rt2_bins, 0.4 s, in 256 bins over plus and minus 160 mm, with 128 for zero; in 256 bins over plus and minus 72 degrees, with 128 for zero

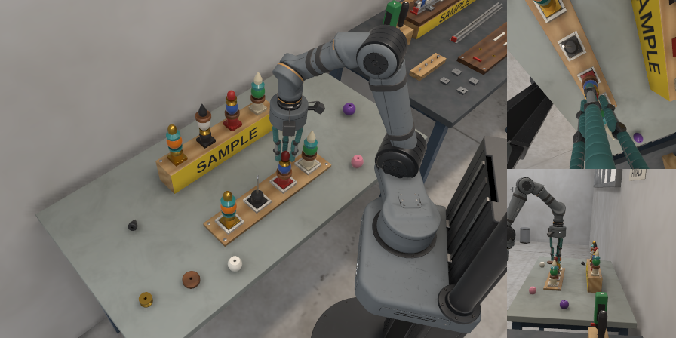R 393 -225 997, 0 1 -100, 95 -32 0, 31. Base. Camera 276 707 2027, 14 -63 -76, -98 -22 0

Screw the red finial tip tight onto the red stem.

0 128 128 128 127 128 209 193 128 128 128
